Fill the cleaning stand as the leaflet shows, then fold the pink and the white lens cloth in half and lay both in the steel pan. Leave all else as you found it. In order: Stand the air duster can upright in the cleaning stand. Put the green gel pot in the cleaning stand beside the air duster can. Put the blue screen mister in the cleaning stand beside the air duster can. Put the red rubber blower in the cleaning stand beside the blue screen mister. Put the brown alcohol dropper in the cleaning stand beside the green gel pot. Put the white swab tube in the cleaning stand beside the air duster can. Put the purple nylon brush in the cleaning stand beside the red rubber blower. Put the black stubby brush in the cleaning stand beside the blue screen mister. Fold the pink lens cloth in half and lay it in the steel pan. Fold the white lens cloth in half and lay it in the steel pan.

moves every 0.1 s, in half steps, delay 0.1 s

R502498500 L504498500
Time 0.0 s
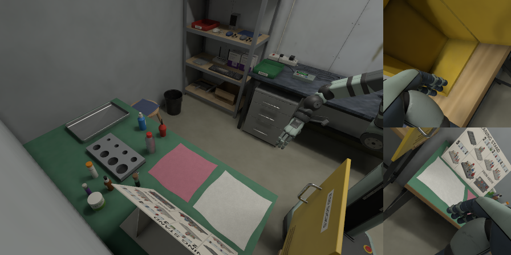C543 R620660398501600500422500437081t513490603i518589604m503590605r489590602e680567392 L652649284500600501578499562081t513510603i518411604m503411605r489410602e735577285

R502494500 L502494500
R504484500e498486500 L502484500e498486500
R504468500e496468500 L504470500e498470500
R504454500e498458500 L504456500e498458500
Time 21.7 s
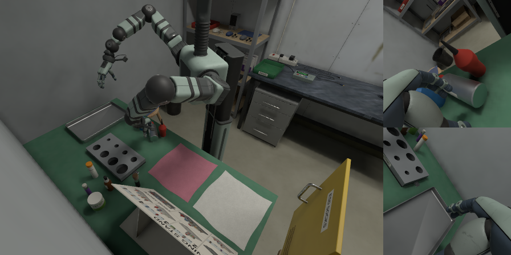C543 R385643490500600500452500412081t513489603i520589604m505590605r491534556e441568560 L447679428500600500485500401047t513489605i520429606m505430605r492466555e479579374

Lt500501500i500501500m500501501r500500501
Lt500498500i500504500m500503500
Lt500498500i500504500m500504500
Lt500499500i500501500m500501500
Lt500491499i500504499m500504499r500500499
Lt500499500i500502500m500502500r500500501
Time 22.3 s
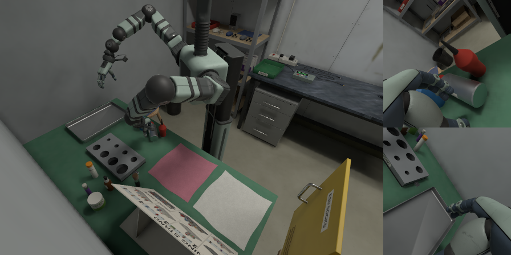C543 R385643490500600500452500412081t513489603i520589604m505590605r491534556e441568560 L447679428500600500485500401041t513487605i520433606m505434605r492466555e479579374

Lt500498500i500505500m500504500r500500501
Lt500497500i500502500m500502500r500500501
Lt501486497i500506499m500506498r500500498
L504496500t500498500i500502500m500502500r500500499
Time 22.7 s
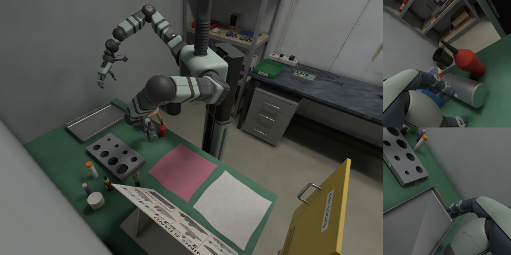C543 R385643490500600500452500412081t513489603i520589604m505590605r491534556e441568560 L447679428500600500485500401031t513482604i520438605m505438605r492466556e479579374

L504482500t499499501i500504501m500504501
L502464500t499502501i500500501m500499501
R504498500 L500440498t500490498i500505499m500504499r500500499
L498424494500498500500t500499500i500502500m500501500r500500501e536462493
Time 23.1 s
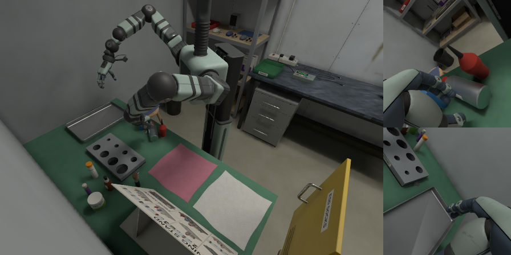C543 R385643490500600500452500412081t513489603i520589604m505590605r491534556e441568560 L447673428500600500485500401024t513478604i520441606m505441605r492466555e481576373

L487436482500490500500t501494499i500505499m500504499r500500499
L473458467500480500500t500504501i501500500m500500501r500500501
L457480453500472500500i500499500
L450494445500466500500
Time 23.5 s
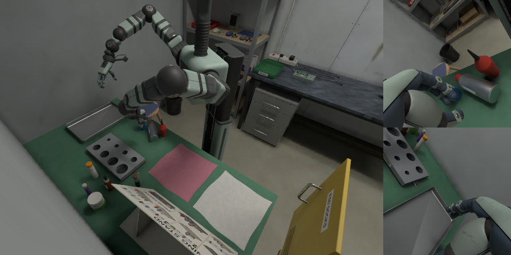C543 R386643490500600500452500412081t513489603i520589604m505590605r491534556e441569560 L443661423500600500496500400018t513475604i520445605m505444605r492466555e488570371

L446500440500464500500
L446500440500466500500t500501500
L448498443500466502500t500501500
L451498447500466502500
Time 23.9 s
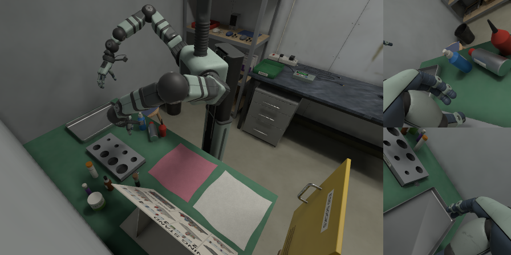C543 R385643490500600500452500412081t513489603i520589604m505590605r491534556e441569560 L430661410500600500522500402022t513477604i520444605m505443606r492466555e490573368

L455500451500464500500
L459502455500464500500
L465502461500466502500
L469502465500468502500
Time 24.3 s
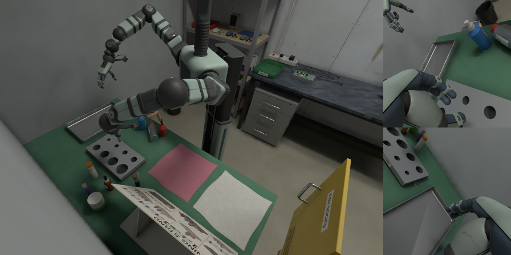C543 R385643490500600500452500412081t513489603i520589604m505590605r491534556e441569560 L420661400500600500547500412022t513478604i520444605m505443606r492466556e490577366

L465506461500476500500
L463512459500488500500
L471520469
L483524482498498502500
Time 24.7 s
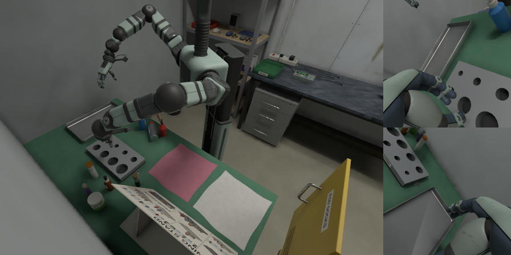C543 R386643490500600500452500412081t513489603i520589604m505590605r491534556e441569560 L412664392500600500559500419022t513478604i520444605m505443606r492466556e488580366

L494516492
L502504498500500500500
hold
hold
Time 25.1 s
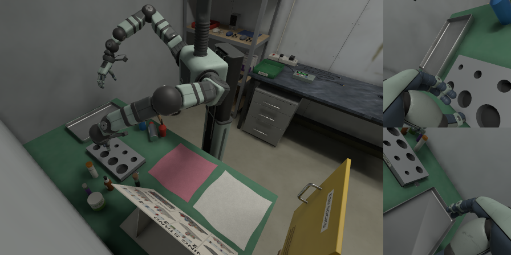C543 R385643490500600500452500412081t513489603i520589604m505590605r491534556e441569560 L410667390500600500560500420022t513478604i520444605m505443606r492466556e485583366

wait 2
L502498500
L500498502
hold
L502498500
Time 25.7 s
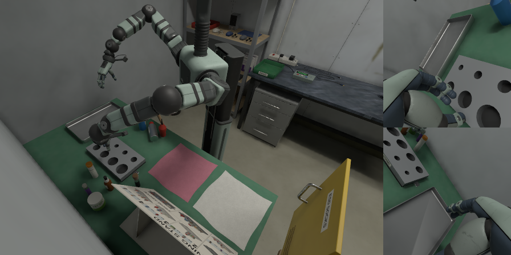C543 R385643490500600500452500412081t513489603i520589604m505590605r491534556e441569560 L410666390500600500560500420022t513478604i520444605m505443606r492466556e485583366

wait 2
R510502494500494500500t500503501i500494501m500497500
R522504489500488500500t500507501i500492501m500493500
R535508479500480500500t500509501m500490500
R543512471500472500500i500495500m500495500
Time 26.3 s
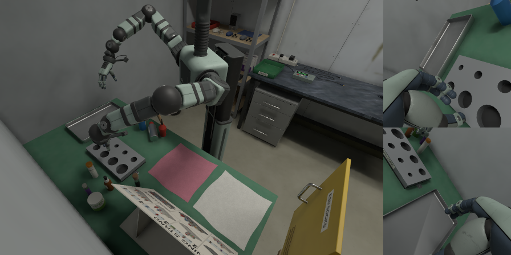C543 R387644489500600500456500410080t513493604i520583605m505586605r491534556e441569560 L410666390500600500560500420022t513478604i520444605m505443606r492466556e485583366

R551516467500468500500t500505500i500496500m500495500
R555516466498466500500t500504501r500500499
R557516466498464500500t500514501i500493501m500492500r500500498
R555516466500466500500t499500500i500499500m500499500r501500500
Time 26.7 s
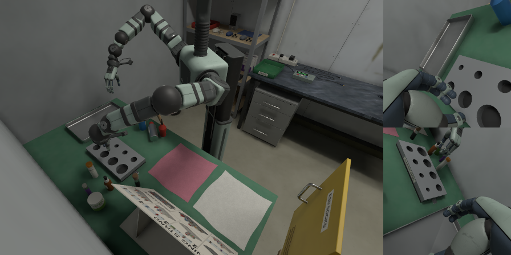C543 R398648482500600500478500402065t513500605i520578605m505579605r491534556e439569558 L410666390500600500560500420022t513478604i520444605m505443606r492466556e485583366

R555516466500466500500t500506500i500497500m500497500r500500499
R555516466500466500500t500494499i500503499m500502500r500500501
R555516466500464500500m500502500
R555516464500464500500i500503500
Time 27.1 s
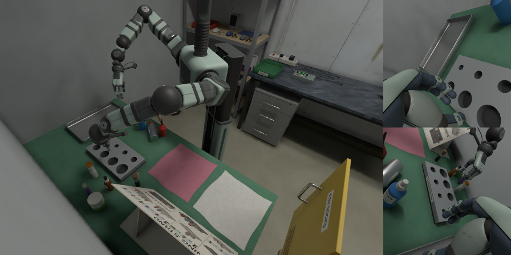C543 R409651474500600500504500400057t513506605i520575605m505575605r492534555e436568552 L410666390500600500560500420022t513478604i520444605m505443606r492466556e485583366

R555518464500466500500
R555518466500466500500
R555516466498466500500
R555516468498466500500
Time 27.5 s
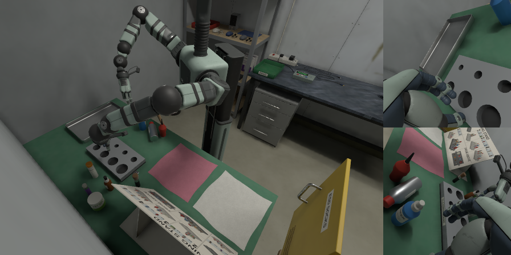C543 R421655466500600500531500405064t512501605i520578605m505578605r492534556e432567543 L410666390500600500560500420022t513478604i520444605m505443606r492466556e485583366

R553516467500466500500
R547514469500470500500
R535510477500478500500
R524506487500484500500
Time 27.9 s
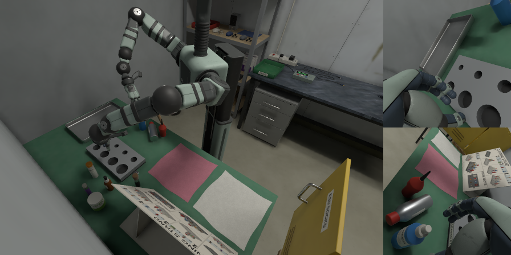C543 R431659459500600500553500415064t512501605i520578605m505578605r492534556e429567533 L410666390500600500560500420022t513478604i520444605m505443606r492466556e485583366

R514502494e492508490
Le498508498
hold
hold
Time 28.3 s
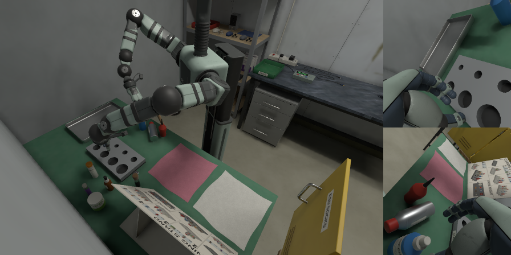C543 R435660457500600500559500420064t512501605i520578605m505578605r492534556e428568530 L410666390500600500560500420022t513478604i520444605m505443606r492466556e485583366

hold
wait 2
R500500504
hold
hold
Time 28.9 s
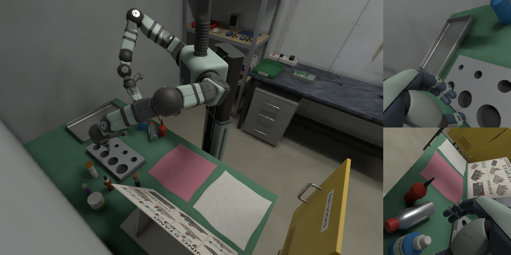C543 R434660457500600500559500419064t512501605i520578605m505578605r492534556e428568530 L410666390500600500560500420022t513478604i520444605m505443606r492466556e485584366

hold
R504498500500494500500t500502500m500499500 L506498494500494500500t500504500i500497500m500497500
R508498498498486500500t500506500i500497500m500497500r500500499 L510496486500486500500t500507500i500493500m500493500
R512498496498478502500t500501500i500499500m500499500r501500500 L517494474500478500500t500510500i500490500m500491500
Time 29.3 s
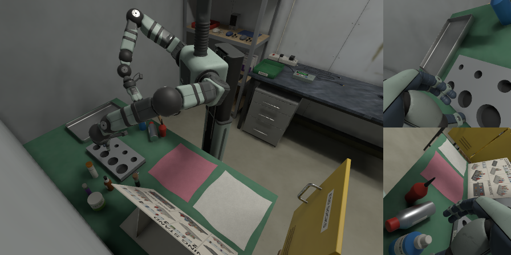C543 R434660457500600500561500420064t512501605i520578605m505577605r492534556e428568530 L410666389500600500561500421024t513479604i520443605m505442606r492466556e486584365

R514498494498472502500t500499500r500500501 L521494465500470502500t500511500i500489500m500490500
R516496492496468502500r500500501 L523494461500466500500t500511500i500489500m500489500
R518496493496466500500 L523494459500464500500t500511500i500489500m500489500
R516498494498464500500 L523494459500464500500t500511500i500489500m500489500
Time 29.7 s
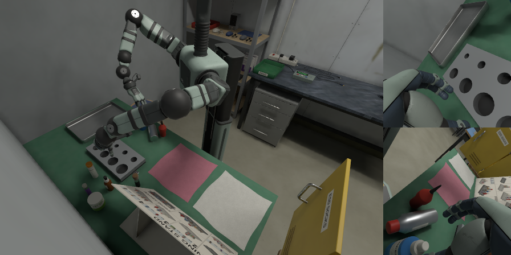C543 R437660456499600498575499434061t512503605i520577605m505576605r492534556e428567525 L413665382500600500576500435048t512491605i520430605m505430606r492466556e493582361

R516498494498464502500 L523492459500462500500t500511500i500490500m500489500
R516498494496464502500 L523492459498462500500
R516496494496464500500 L525494459498464500500e534506483
R516498496498466500500 L523494461500466500500e532506485
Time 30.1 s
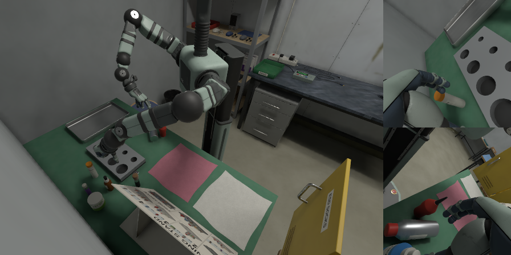C543 R440659454499600495590499457061t512503605i520577605m505576605r492534556e428566518 L418664373500600500591500459075t512504605i520417605m505417606r492466556e502581357

R516498494498466502500 L521494465500468500500
R516498494496466502500 L517494474500476500500
R516498496496466502500 L512494484500484500500
R514498496496464502500 L506498492500492500500
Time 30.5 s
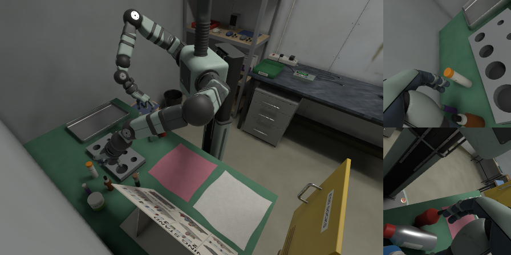C543 R443659452500600493598498482061t512503605i520577605m505576605r492534556e430565510 L422663364500600500598500481077t512505605i520416605m505416606r492466556e509581354

R512498496498464500500
R512502496498466500500 L500498502
R512504498496466502500
R512506498496468502500
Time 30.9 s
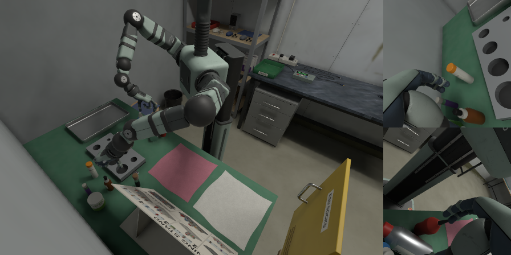C543 R446659451502600491600499509061t512503605i520577605m505576605r492534556e433563501 L423663363500600500599500485077t512505605i520416605m505416606r492466556e510582354

R512512498498472502500
R512532498500484500500
R510550498500494500500e487536472
R504552500
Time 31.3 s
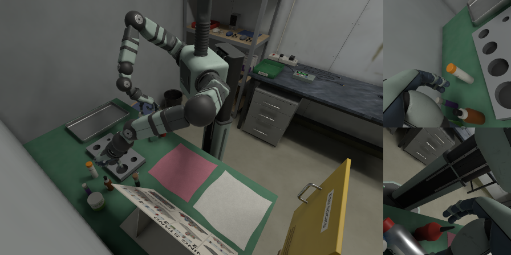C543 R449663450503599490596500528061t512503605i520577605m505576605r492534556e436564493 L423663363500600500599501485077t512505605i520416605m505416606r492466556e509581354

R502540502
R502522502
R502506502
hold
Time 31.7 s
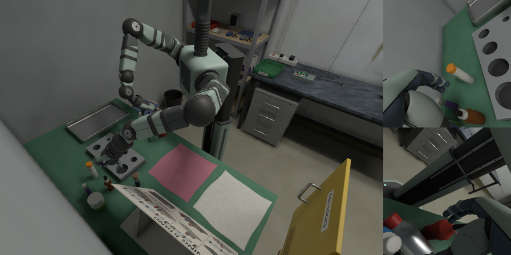C543 R449672449503599490596500529061t512503605i520577605m505576605r492534556e433570489 L422663363500600500599500485077t512505605i520416605m505416606r492466556e509581354

hold
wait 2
L502498504
R502498504
L500498504
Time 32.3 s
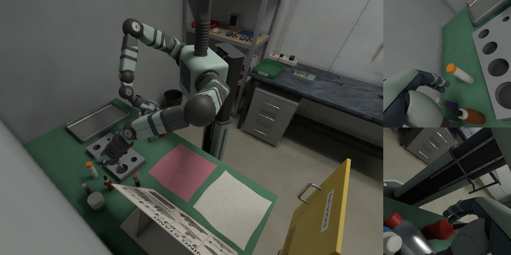C543 R449672449503599490596500529061t512503605i520577605m505576605r492534556e433570489 L423663363500600500599500485077t512505605i520416605m505416606r492466556e510581354

L500498504
hold
hold
R500516502t500501500m500499500r500500499
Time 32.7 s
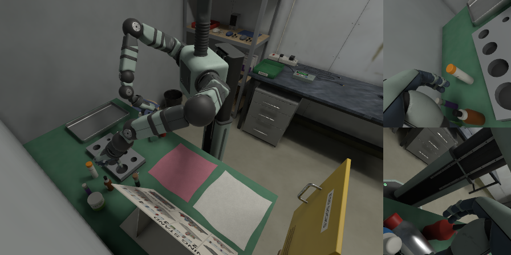C543 R449672449503599490596500529061t512503605i520577605m505576605r492534556e433570490 L422663363500600500599500485077t512505605i520416605m505416606r492466556e509581354

R502532502t500506500i500498500m500497500r500500498
R502546502t500501500i500500499m500499500r500500499
R502550502t500499500i500499500
R502550502m500501500r500500501
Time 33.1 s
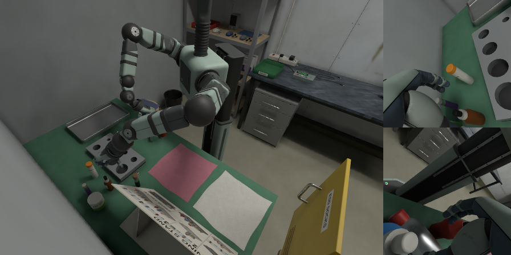C543 R449679449503599490596500529057t512505605i520576605m505575605r492534555e432574487 L423663363500600500599500485077t512505605i520416605m505416606r492466556e509581354

R502548502498500500500
R502544502
R502538502
R502532502
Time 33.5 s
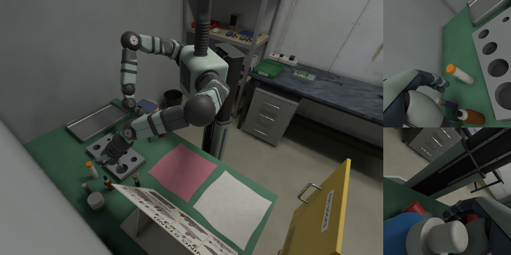C543 R449690449503599490596500529059t512504605i520575605m505575605r492534555e430582483 L423663363500600500599500485077t512505605i520416605m505416606r492466556e509581354

R502526504
R500514502
hold
hold
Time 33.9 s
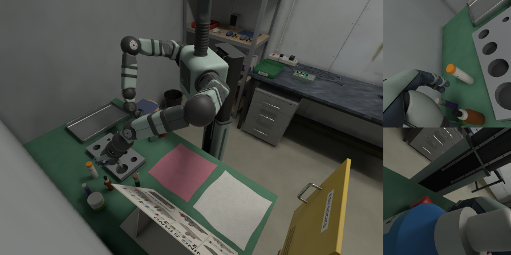C543 R449694449503599490596500529059t512504605i520575605m505575605r492534555e430586481 L423663363500600500599500485077t512505605i520416605m505416606r492466556e509581354

Rt500501500i500499500m500498500
Rt501500500i501500500m500499500
Rt501508500i500496500m500496500r500500499
Rt500501500i500499500m500499500r499500500
Rt500501500i500499500m500499500r500500501
Rt500512499i499494500m500493499r500500499
Rt500501500i500499500m500499500r501500500
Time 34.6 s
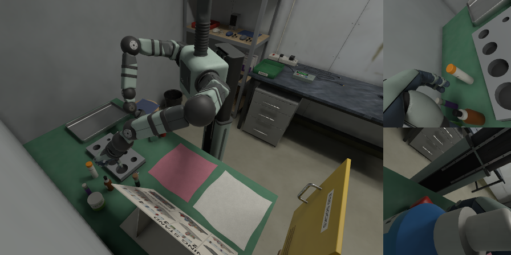C543 R449694449503599490596500529054t513507605i520573605m505573605r491534555e430586481 L423663363500600500599500485077t512505605i520416605m505416606r492466556e509581354

Rt500501500i500497500m500497500
Rt500505500i500497500m500496500
Rt501519497i499491499m500490498r500500498
Rt502530492i499486498m500486496
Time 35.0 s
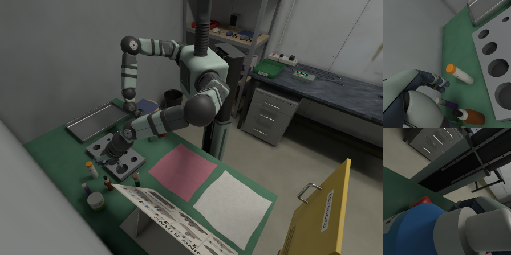C543 R449694449503599490596500529045t513511605i520569606m505569605r492534555e430586481 L423663363500600500599500485077t512505605i520416605m505416606r492466556e509581354

Rt502530491i499486498m500485496r499500497
Rt502531491i499484497m500483496
Ri499483497r500500498
Rr500500498
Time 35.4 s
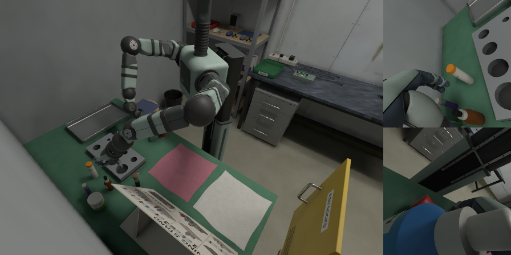C543 R449694449503599490596500529041t513514605i520567605m506568605r491534552e430586481 L423663363500600500599500485077t512505605i520416605m505416606r492466556e509581354

Rt502531490i499484497r500500498
R502496502
R502484502r500501498
R500472504
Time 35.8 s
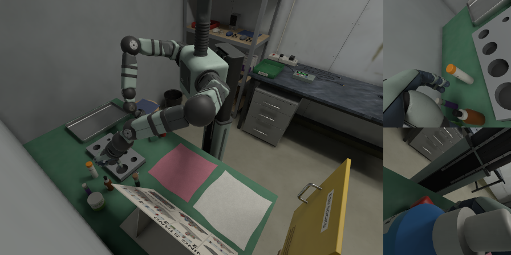C543 R449694449503599490596500529041t513514605i520567605m506567605r491534550e430586481 L422663363500600500599500485077t512505605i520416605m505416606r492466556e509581354

R500462504
R502456502t503531490m499483495r500501498
R502454502
R502452502
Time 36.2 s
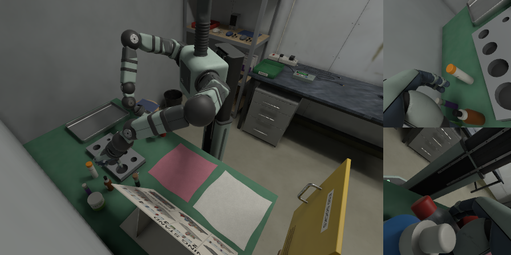C543 R449686449503599490596500529041t513514605i520567605m506568605r491535548e431580483 L423663363500600500599500485077t512505605i520416605m505416606r492466556e509581354

R500438502e505462526
R500422502
R500412504
R502412504
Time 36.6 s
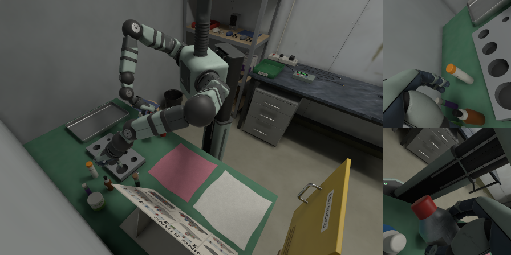C543 R449671449503599490596500529041t513514605i520567605m506568605r491536547e433571489 L422663363500600500599500485077t512505605i520416605m505416606r492466556e509582354

R502430502
R502454502 L502498502
R502478502
R500492502
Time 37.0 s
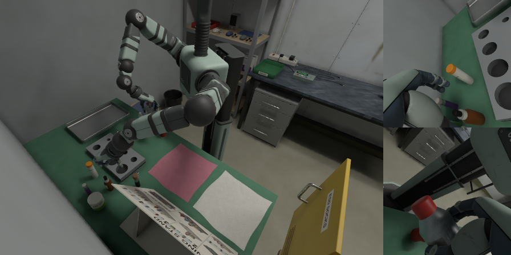C543 R449658449503599490596500529041t513514605i520567605m506568605r491536547e437562495 L423663363500600500599500485077t512505605i520416605m505416606r492466556e509582354

hold
hold
R500482498
R498468494500502498500
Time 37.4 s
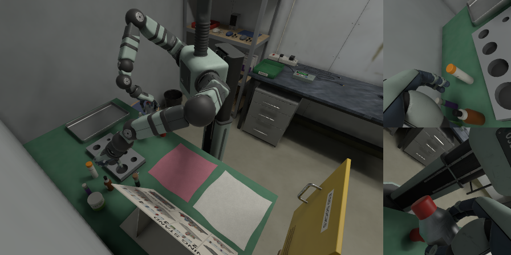C543 R449657449503599490596500529041t513514605i520567605m506568605r491536547e437561495 L423663363500600500599500485077t512505605i520416605m505416606r492466556e509582354

R494474490504510492500
R490488488506518486500
R487496482509522480500
R483500480511524478500
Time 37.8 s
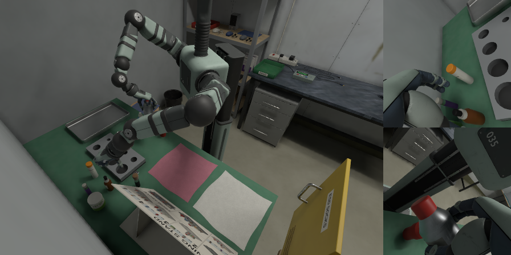C543 R448653446510599493598492520041t513514605i520567605m506568605r491536547e435563498 L423663363500600500599501485077t512505605i520416605m505416606r492466556e509582354

R483500478513526478500
R483500478511526478500
R483500478511526476500
R483500476511526476500
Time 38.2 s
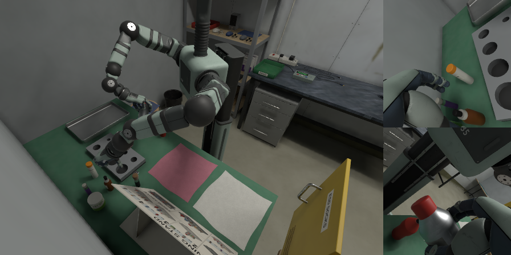C543 R444653441526597498597474499041t513514605i520567605m506568605r491536547e426575499 L423663363500600500599500485077t512505605i520416605m505416606r492466556e509582354

R483500476511526478500
R483502478511526478500
R483502478511526478500
R483500478511526478500
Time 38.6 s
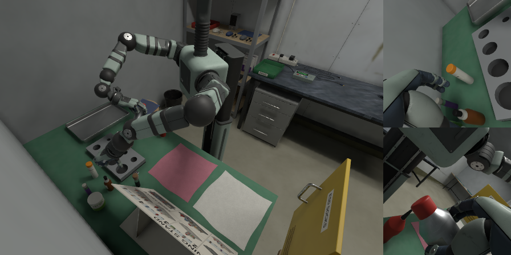C543 R440653435542591499588459478041t513514605i520567605m506567605r491536547e421588500 L423663363500600500599500485077t512505605i520416605m505416606r492466556e510581354

R483500478511526478500
R483500478511526478500
R483500478511526478500
R483502478511526476500
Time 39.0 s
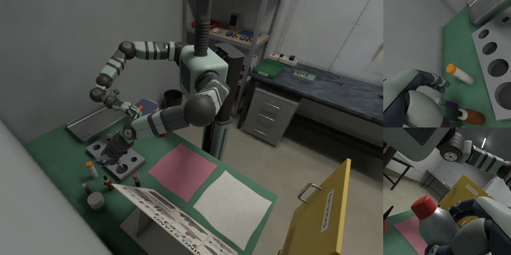C543 R436653429556582497574448458041t513514605i520567605m506567605r491536547e418600501 L423663363500600500599500485077t512505605i520416605m505416606r492466556e510581354

R483502478511526476500
R483502480511526478500
R485500480511526478500
R485500480511526478500
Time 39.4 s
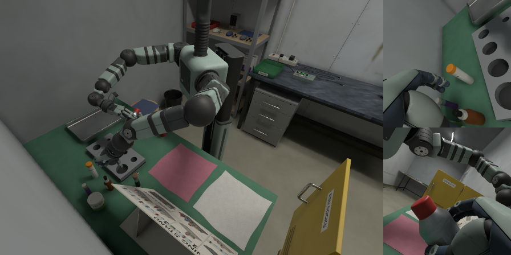C543 R432654424569572491554441440041t513514605i520567605m506567605r491536547e418610502 L423663363500600500599500485077t512505605i520416605m505416606r492466556e510581354

R485502478511526478500
R483502478511526478500
R485500480511526478500
R485500480511526478500
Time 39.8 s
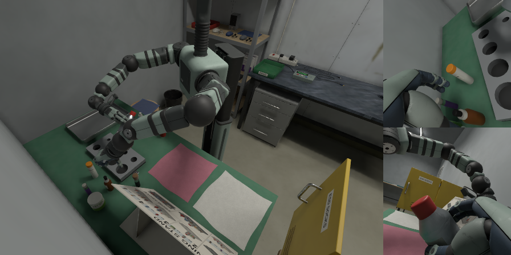C543 R428654418578560483531439427041t513514605i520567605m506567605r491536547e419619503 L423663363500600500599500485077t512505605i520416605m505416606r492466556e510581354

R485502480511526478500
R485502480511526476500
R485500480511526476500
R485500480511526478500
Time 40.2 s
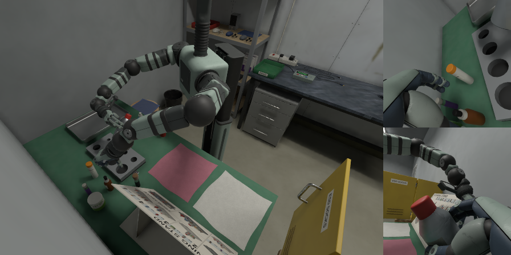C543 R425654412583548471505443418041t513514605i520567605m506567605r491536547e420626505 L423663363500600500599500485077t512505605i520416605m505416606r492466556e510582354

R487500478511526478500
R487500478511526478500t504531490m499483495r500501500
R487500480511526478500
R487500480511526478500e512532504
